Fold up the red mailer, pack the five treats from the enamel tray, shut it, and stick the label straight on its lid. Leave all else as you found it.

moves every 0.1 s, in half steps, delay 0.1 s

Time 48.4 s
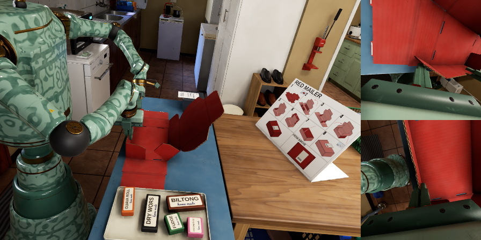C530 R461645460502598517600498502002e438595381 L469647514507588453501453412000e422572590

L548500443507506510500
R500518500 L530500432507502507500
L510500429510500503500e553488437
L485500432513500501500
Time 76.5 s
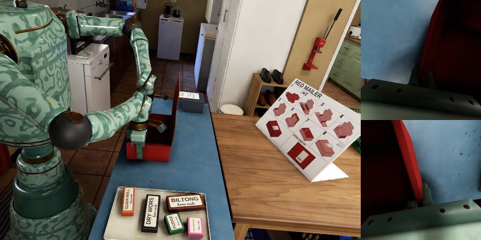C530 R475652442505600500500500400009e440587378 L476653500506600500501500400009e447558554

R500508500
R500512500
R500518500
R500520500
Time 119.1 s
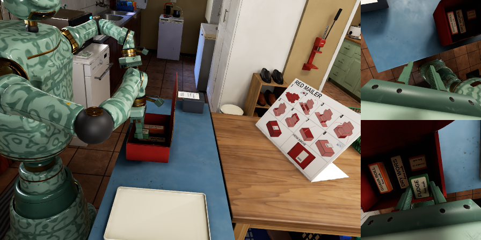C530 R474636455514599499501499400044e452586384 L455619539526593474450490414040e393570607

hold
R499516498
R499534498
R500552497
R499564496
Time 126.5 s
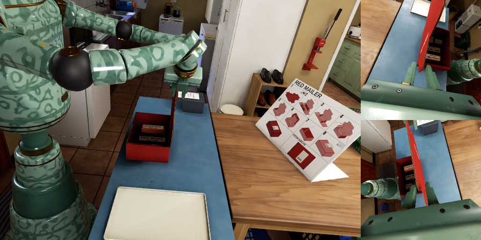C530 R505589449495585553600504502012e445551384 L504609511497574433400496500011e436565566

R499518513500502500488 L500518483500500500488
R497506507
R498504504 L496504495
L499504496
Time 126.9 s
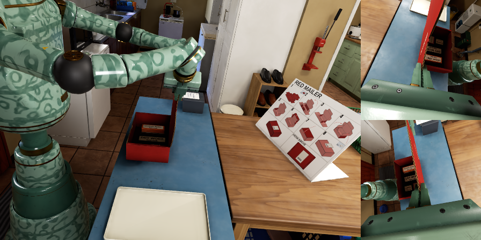C530 R505591450496585553600504501002e445552384 L504611509498574433400496500002e436566565

R500504503500498497500
R495506504501498484500
R491508504504498468500
R485510503508498450500
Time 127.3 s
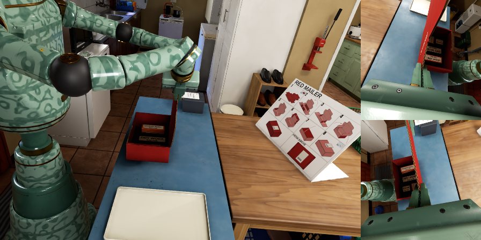C530 R504591450507584553600491501002e442554378 L504611509497574433400496500002e436566565

R482512503510496436500
R481516504511494430500
R482518503511492430500
R482520503510490431500
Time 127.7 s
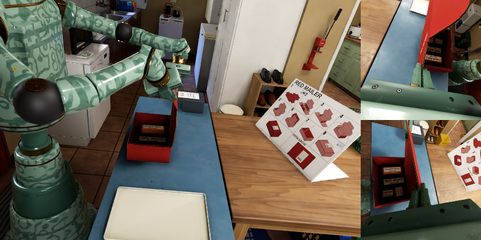C530 R500592450547566559581442501002e429565362 L504611509497574433400497500002e436566565

R484520505508490430500
R484522505507490431500
R485520506506488434500
R489520508504486433500
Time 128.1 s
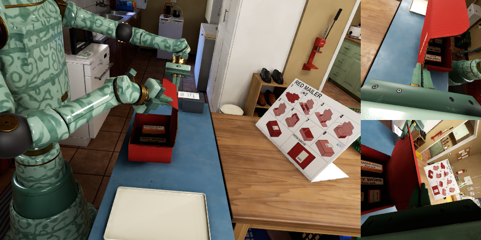C530 R498596450571529564538407500002e414583358 L504611508498574433400497500002e436566565

R490520510502486432500
R493518510501486430500
R495518511498486430500
R500518510496486429500
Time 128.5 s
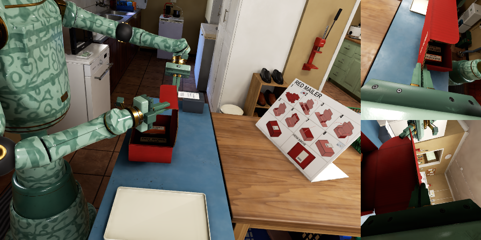C530 R497600450571489570485401499002e401603368 L505611509498574433400497500002e436566565

R503518508496488429500e505538565
R502514506496490444500
R502510506496494461500
R501504504496496478500
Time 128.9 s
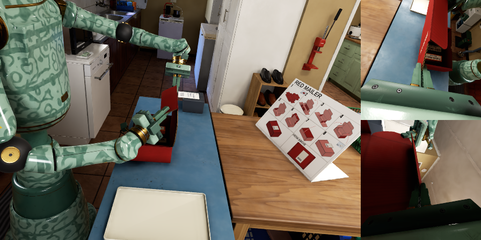C530 R498603450556462573445416499002e402609380 L505611509498575433400497500002e436566565

hold
R498494504498500514500
R495490504499502533500
R495486504499504553500
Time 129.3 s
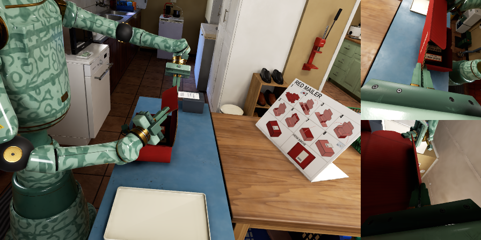C530 R498602450560468573454411500002e401608377 L505611509498574433400497500002e436566565

R495480504500508569500
R497480502501510576500
R501480502501510576510
R504482502498512576506e570398450
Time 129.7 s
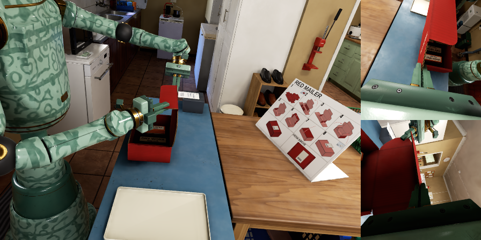C530 R497598451572506569509400500013e407593361 L505611509498574433400497499002e436566565

R504482499495512575520e571396468
R497482490494508564500
R489478478495504548532
R478480456498502541500
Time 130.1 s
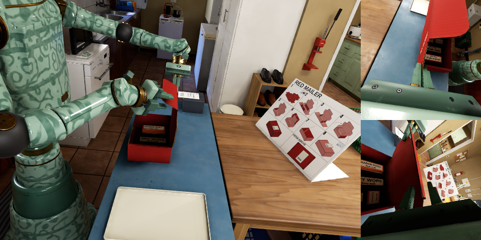C530 R496594449565542564554416500041e418573355 L505611508498574433400497500002e436566565

R477486438501500542500
R494502433500500552500
R513516436502500560503
R521522438502498568500
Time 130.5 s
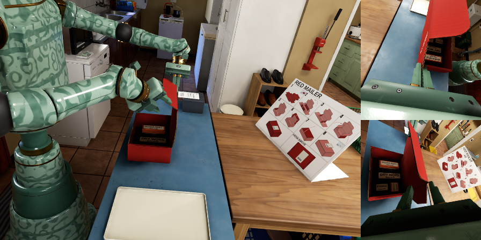C530 R494595435544563564582442500044e418560349 L504611508498574433400497500002e436566565

R521522433502498575500
R524522441505500575500
R529524454503500569500
R530524481502498550500
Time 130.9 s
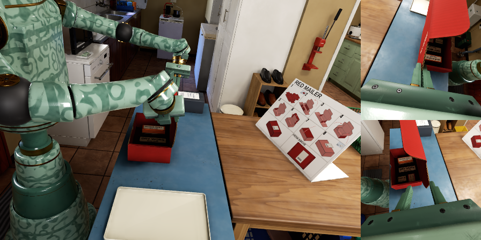C530 R500600423505575566600494500044e430557359 L505611508498574433400497500002e436566565

R529522513499500523500
R522516524
R509508513
hold
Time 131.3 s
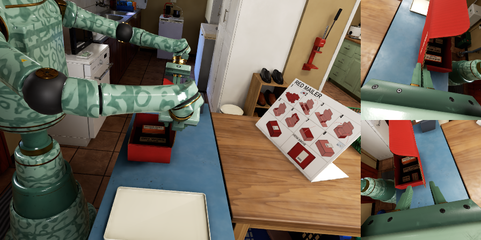C530 R504603425497575566600504500044e436557369 L505611508498574433400497500002e436566565

hold
hold
R503510508501500502495
R506522518501500502480
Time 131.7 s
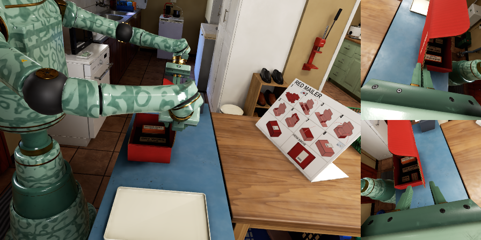C530 R504604426496575567600505500040e437558369 L505611508498574433400497500002e436566565

R508534529
R511538532500498500488
R506530525
R502518516500500500488
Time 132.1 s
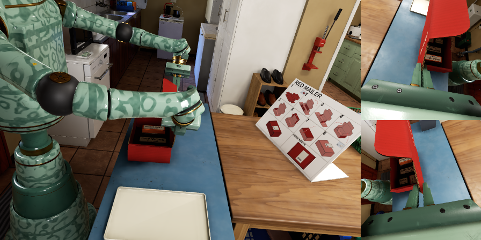C530 R506612432495574567600505501003e439562376 L505611508497574433400496500002e436566565

R499508506
R498506504
hold
R500508503498504501500 L499504498500498500500
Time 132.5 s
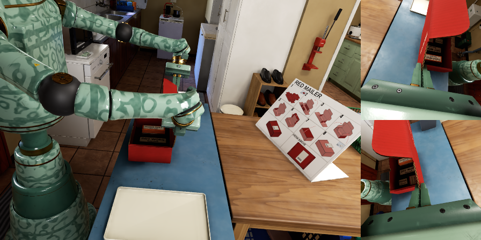C530 R506612432495574567600505501002e439562376 L505611508498574433400497500002e436566565

R495508504497516500500 L493504497500484500500
R489508505497532500500 L489504495501468502500
R481508508496552498500 L483504493503450500500
R477508509496564498500e453478425 L479506491503434500500
